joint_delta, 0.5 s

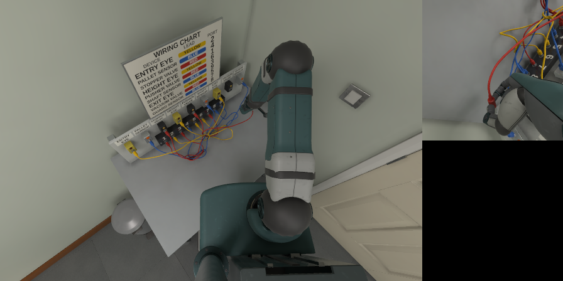R joints 4 56 103 -11 -118, 648 -75 137, 63 -57 -53, 5 70 -71, 3, tips 17 33 106, 18 58 108, 7 45 63. Torso joints 859. Camera 5 171 941, 47 -1 -88, -2 -100 0

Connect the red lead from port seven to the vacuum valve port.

R456539394556189497t500506497i502491494m500500500
